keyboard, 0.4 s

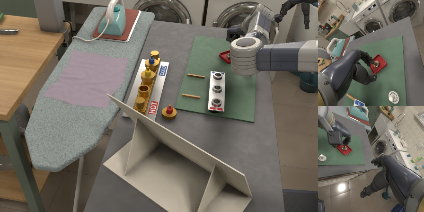R 563 693 1295, 0 100 0, -67 0 74, 96, tips 15 -12 123, 21 106 124, 4 106 125, -13 107 122, -28 104 102. L 353 807 1260, 0 100 1, 35 1 -94, 34, tips 15 -23 124, 24 -71 125, 6 -71 125, -10 -42 64, -22 -40 58. Base. Camera 893, 2 67 74, 100 -3 0

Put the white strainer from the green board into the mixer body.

R> s1 L> d33 f6 s78 ring 0 1 1 little 0 1 1
